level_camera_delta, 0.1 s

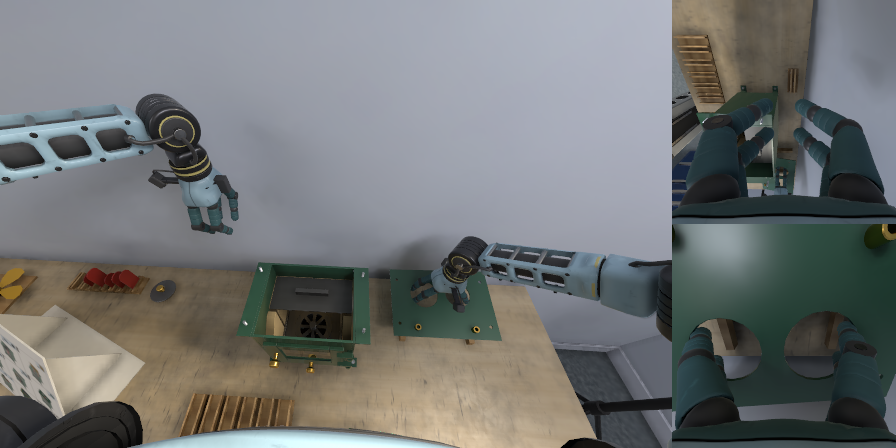R 297 682 296, -1 100 2, -100 -1 5, 112, tips 17 -81 124, 19 65 133, -19 66 132, -19 -79 125. L -246 398 338, 0 100 -1, 6 1 100, 22, tips 18 19 131, 19 -19 131, -19 -19 131, -19 19 131. Base. Camera 785, 0 77 64, 100 0 0

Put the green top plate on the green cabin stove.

R486430501498500500500t502486489i500518490m500517490r500486490 L499500499500500500499t500500500i500500500m500500500r500500500 B500500500
